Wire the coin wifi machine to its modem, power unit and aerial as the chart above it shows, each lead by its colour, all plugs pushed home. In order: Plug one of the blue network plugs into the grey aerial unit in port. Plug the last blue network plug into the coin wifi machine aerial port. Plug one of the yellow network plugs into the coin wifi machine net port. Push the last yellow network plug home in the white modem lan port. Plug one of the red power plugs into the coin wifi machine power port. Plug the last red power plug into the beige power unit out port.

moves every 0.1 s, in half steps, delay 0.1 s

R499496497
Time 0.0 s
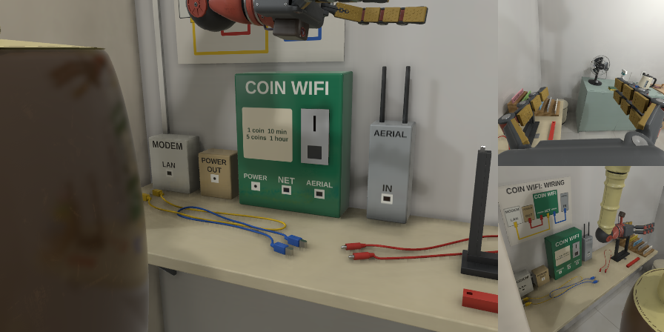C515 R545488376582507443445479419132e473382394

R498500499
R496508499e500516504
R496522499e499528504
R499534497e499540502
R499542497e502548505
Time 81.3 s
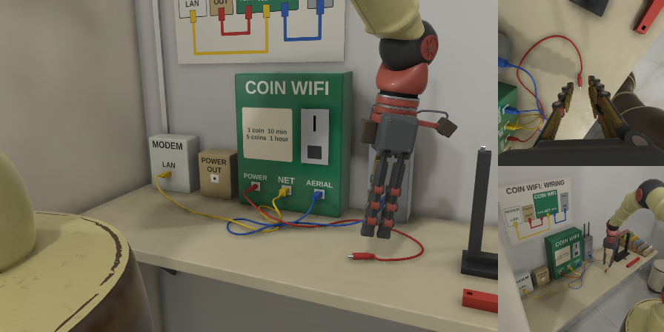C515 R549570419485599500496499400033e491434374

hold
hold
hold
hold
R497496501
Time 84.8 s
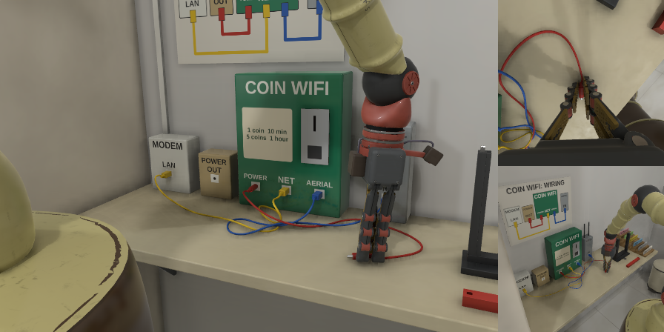C515 R548583420492600499498499400011e492439377

R468444526499530497500e470472501
R448458544499548497500e462474515
R428476557499558497500e459484522
R419480567499560497500e455486525
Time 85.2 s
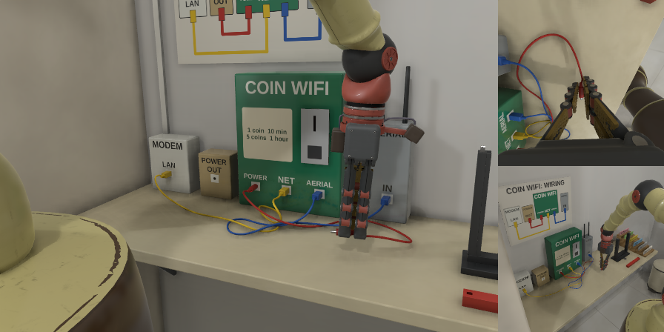C515 R538574428494600501469499405011e483433378

R413482571498560499500
R408484573500560500500
R407486577503560499500
R406488579503560499500
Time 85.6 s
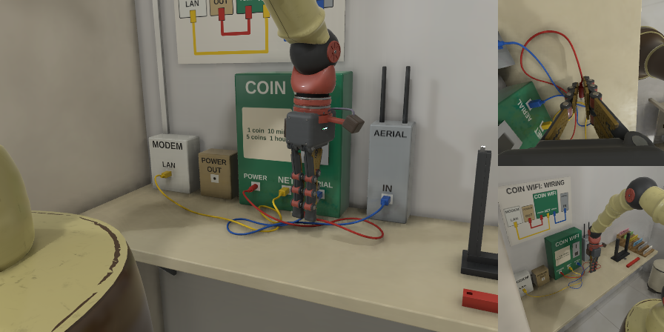C515 R522571441496600501436499424011e475430382

R403490580502560501500
R405490581502560501500
R405492581503560499500
R407494581503560499500
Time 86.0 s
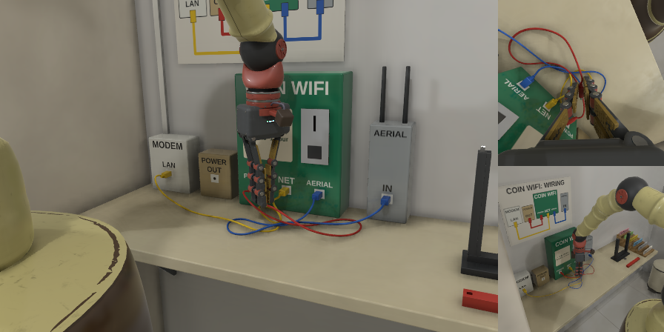C515 R500570460499600503407500463011e463429391

R407496581504560501500
R412498581504560501500
R417498579506560502500
R421500574506560502500
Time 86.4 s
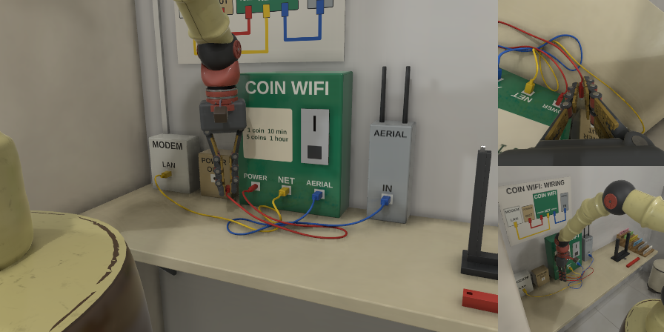C515 R484570475501600504400501500011e456430398

R435500566506556500500
R449502557504550501500
R468504543504538501500
R484504530504526501500
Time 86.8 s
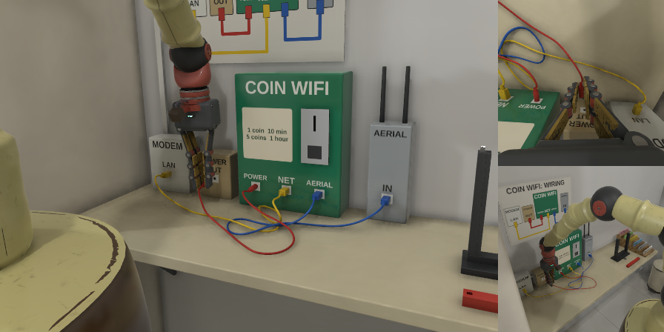C515 R470571490503600505408501540011e449435407

R495502513502514501500
hold
R503496499502500501500
hold
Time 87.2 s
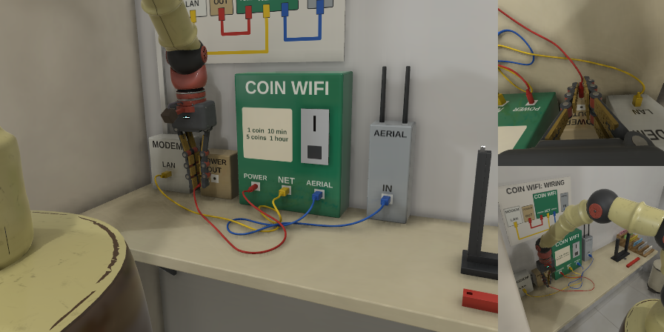C515 R470572492503600506411500545011e448436408

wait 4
R501496496
hold
R503496497
hold
R501496496
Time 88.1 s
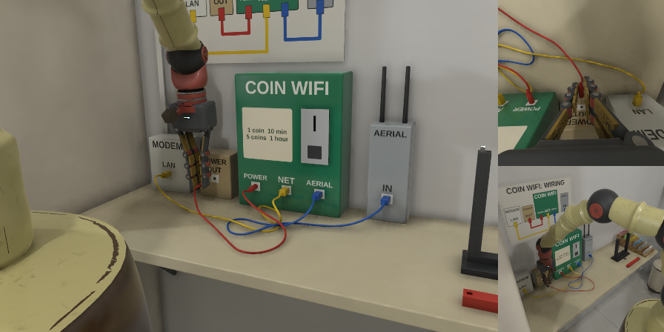C515 R470572492503600506411500545011e449436408

hold
R502496501
R506496507
R507498509
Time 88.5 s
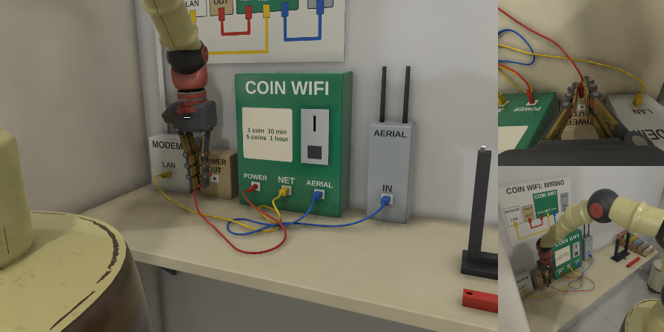C515 R470572492503600506411500545011e449437408

R507498509
R506496507
R505494509
R506496507
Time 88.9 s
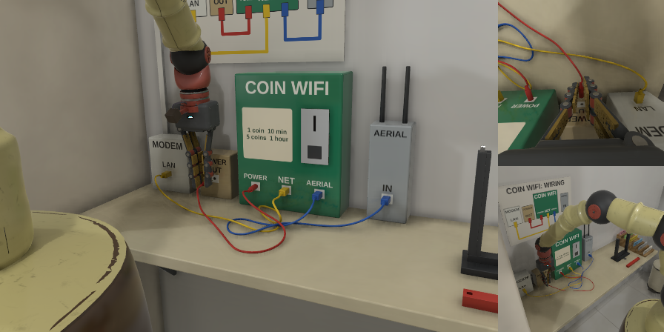C515 R471572494503600506411500545011e449437409

R506496507
R505498504
R503496503
R504498501
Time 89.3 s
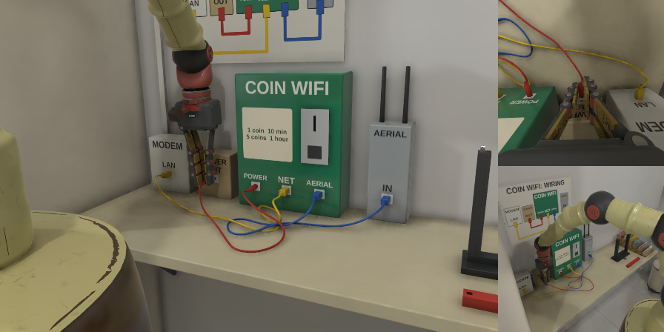C515 R472572496503600506411500545011e450438410

R504496501
R504496501
R505494504
R507496505
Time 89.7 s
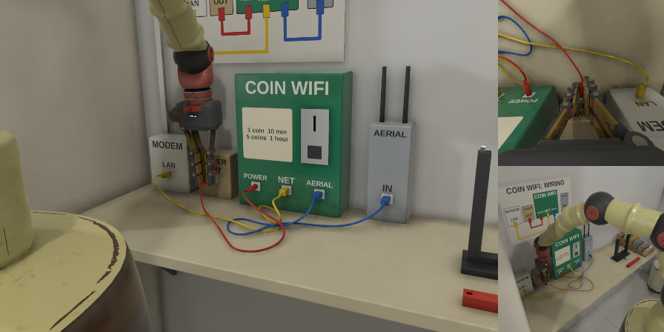C515 R472572497503600506411500545011e450439411

R507496505
R505496504
R505496504
hold
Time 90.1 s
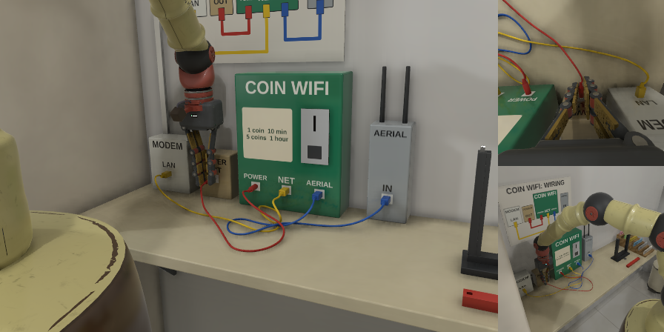C515 R473572498503600506411500545011e450440412

hold
R506496507
R509496510
R508496512
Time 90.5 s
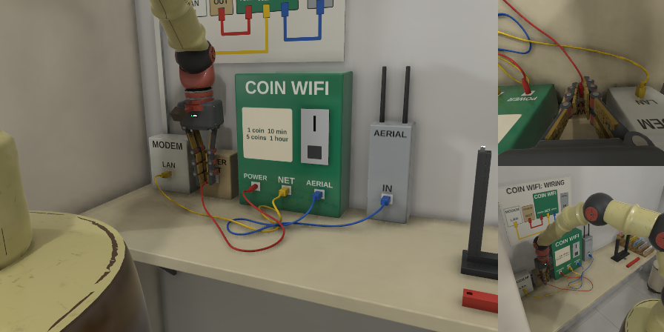C515 R473572498503600505411500545011e450440412

R510496513
R508496512
R507496509
hold
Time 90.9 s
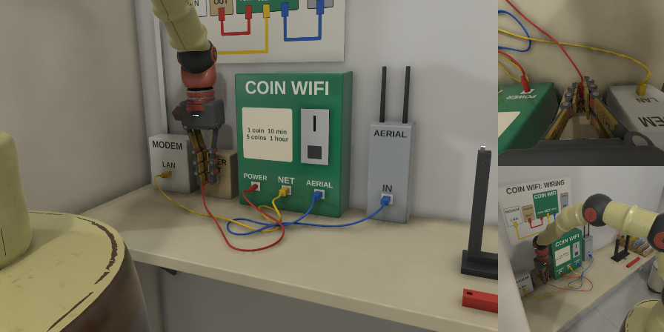C515 R473572499503600505411500545011e451441413

hold
R504494501503500499500
R500494494500500500500
R501494492
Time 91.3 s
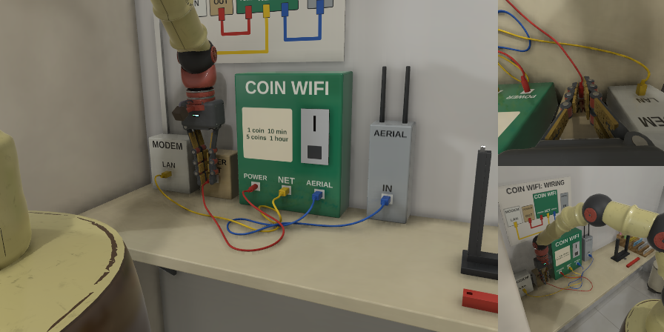C515 R473572499503600505411500545011e451441413

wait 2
R501494492500500500514
R501494492500500500511
hold
Re500518506
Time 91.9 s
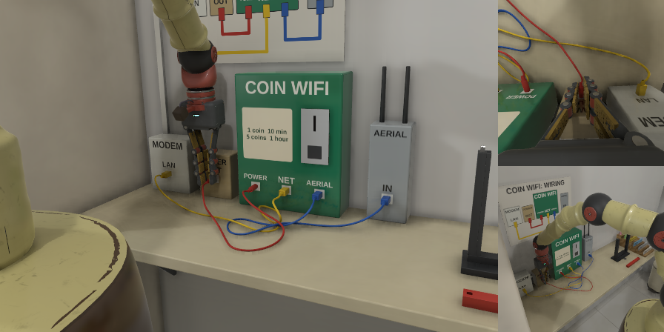C515 R473572499502600505410500544011e451440412

hold
hold
hold
hold
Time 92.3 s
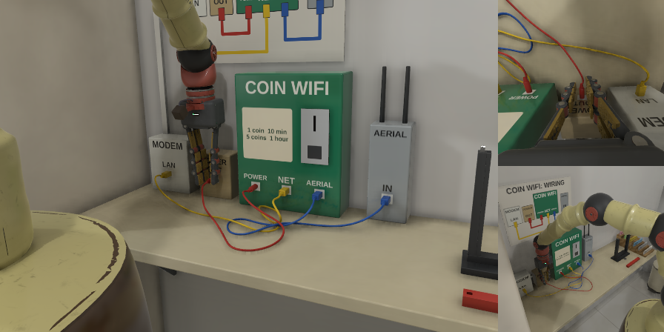C515 R473571498502600505411500545022e451440412

R500482496
R496454490
R487434473509500495500
R473438448522502489500
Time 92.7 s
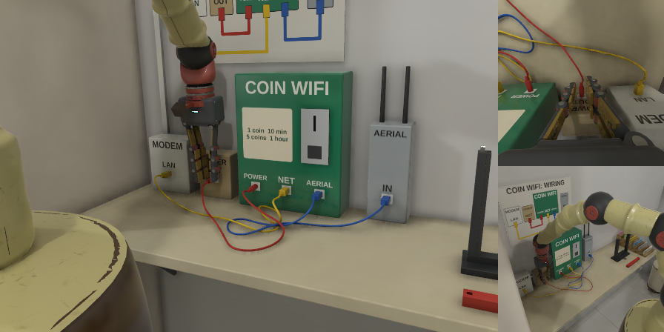C515 R473568498502600505411500545022e450438410

R462448429532502485500
R464458429535500482500
R471470443533500481500
R477480456530500484500
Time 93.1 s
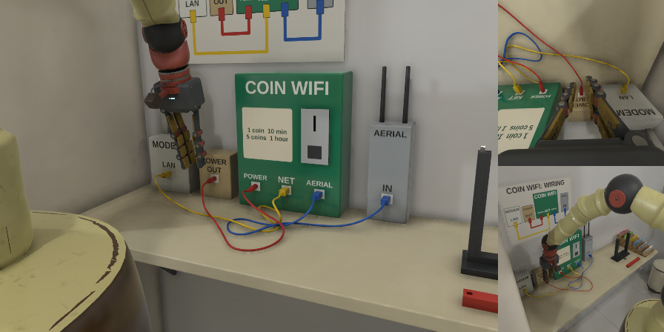C515 R466557486513596525411500545022e442423390

R483480472527500487500
R490478483521500491500
R496486490
R500494496
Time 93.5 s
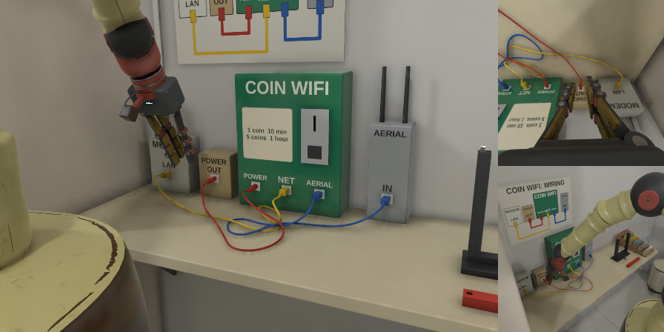C515 R462553479522587543411500545022e436422373

hold
R503496499500500500500
R501496496
hold
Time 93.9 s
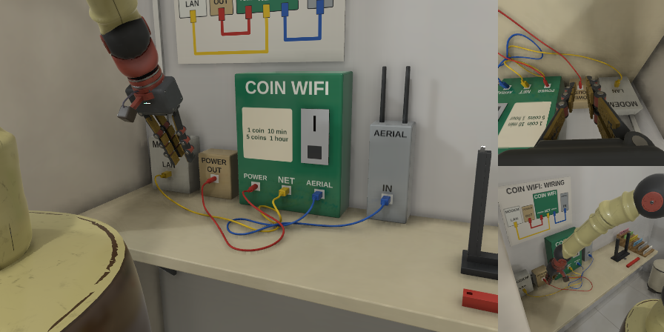C515 R462553479523587544411500545022e436422372

hold
hold
hold
hold
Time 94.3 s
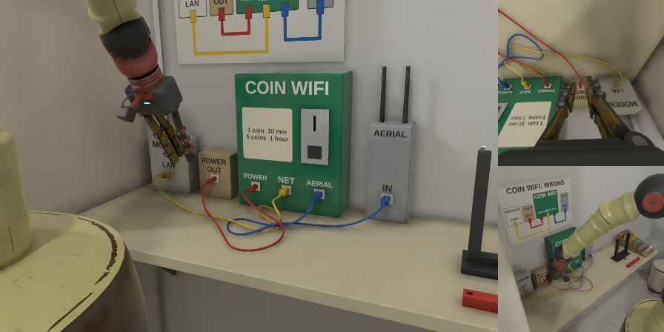C515 R462553479523587544411500545022e436422372

hold
hold
hold
hold
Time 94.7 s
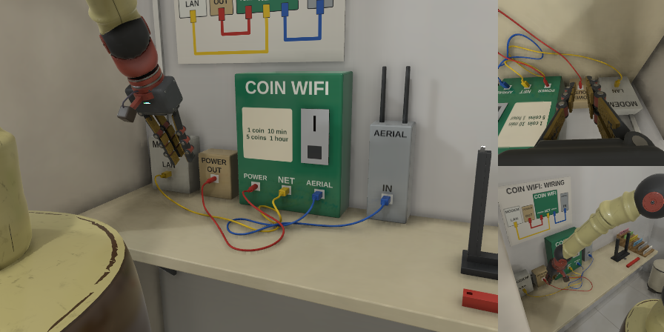C515 R462553479523587544411500545022e436422372

hold
hold
hold
hold
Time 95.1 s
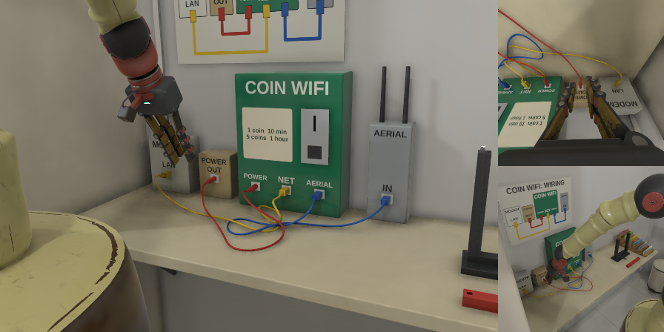C515 R462553479523587544411500545022e436422372

done
